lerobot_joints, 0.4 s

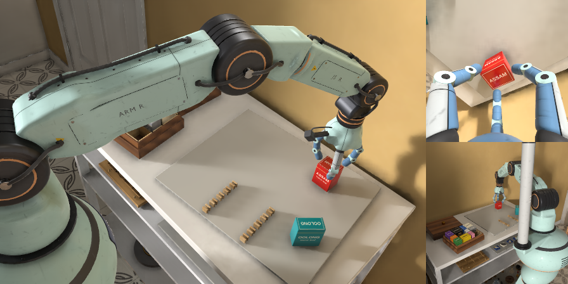R joints 19 67 49 2 60 -49, 643 -226 85, 1 0 -100, 87 49 0, 61, tips 0 -39 146, 33 19 147, -34 20 147. Torso joints 322. Base. Camera -69 -485 824, 51 49 -71, 73 -68 5
{"j1.pos": 19.2, "j2.pos": 67.5, "j3.pos": 48.7, "j4.pos": 1.6, "j5.pos": 59.9, "j6.pos": -49.4, "grip.pos": 43, "thumb_x.pos": 0.0, "thumb_y.pos": -39.1, "thumb_z.pos": 146.3, "index_x.pos": 32.9, "index_y.pos": 18.8, "index_z.pos": 146.7, "middle_x.pos": -33.5, "middle_y.pos": 19.5, "middle_z.pos": 146.8, "t1.pos": 321.9, "forward.pos": 0.0, "left.pos": 0.0, "turn_left.pos": 0.0}

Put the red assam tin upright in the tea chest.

{"j1.pos": 19.2, "j2.pos": 67.8, "j3.pos": 48.7, "j4.pos": 1.6, "j5.pos": 59.6, "j6.pos": -49.5, "grip.pos": 25, "thumb_x.pos": 0.0, "thumb_y.pos": -32.2, "thumb_z.pos": 146.3, "index_x.pos": 26.1, "index_y.pos": 14.8, "index_z.pos": 146.7, "middle_x.pos": -25.1, "middle_y.pos": 14.5, "middle_z.pos": 146.8, "t1.pos": 321.9, "forward.pos": 0.0, "left.pos": 0.0, "turn_left.pos": 0.0}
